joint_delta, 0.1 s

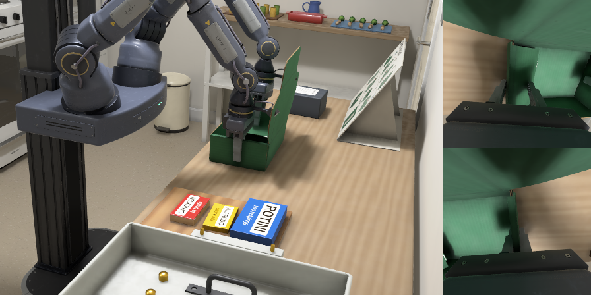R joints -21 54 -15 96 -13 36 23, 486 -107 32, 0 -1 -100, 0 -100 1, 9. L joints -31 53 -36 98 27 40 -15, 484 117 57, -1 -16 -99, -1 -99 16, 45. Torso joints 536. Base. Camera 824 -1417 644, -26 88 -40, 95 31 6

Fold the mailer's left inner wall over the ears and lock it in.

R503505503500502494500498 L378602398476449509614474 B500500500
